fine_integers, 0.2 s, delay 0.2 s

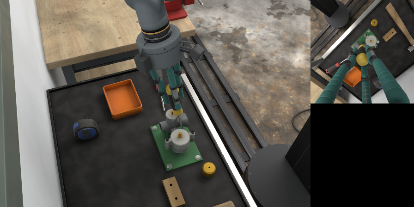R 649 -30 1134, -16 19 -97, 3 98 19, 31. Base. Camera 850 456 1775, -18 -60 -78, -95 32 -2
64864,-2997,113432,-161,-29691,-2918,3107,0,0,0

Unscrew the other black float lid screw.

64751,-2947,112120,-118,-29719,-2902,90,0,2,0
